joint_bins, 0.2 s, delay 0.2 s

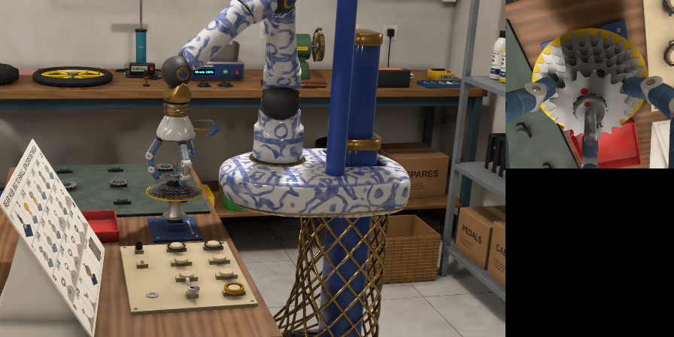R joints -78 24 -49 115 24 51 -30, 379 243 136, 1 0 -100, 70 72 0, 72, tips 0 -43 146, 38 22 146, -38 22 146. Torso joints 518. Base. Camera 602 2030 689, -22 -93 -28, -98 21 4

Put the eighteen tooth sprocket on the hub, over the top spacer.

129 129 129 128 129 127 128 129 128 126 128 130 129 128 126 129 128 128 128 128 128
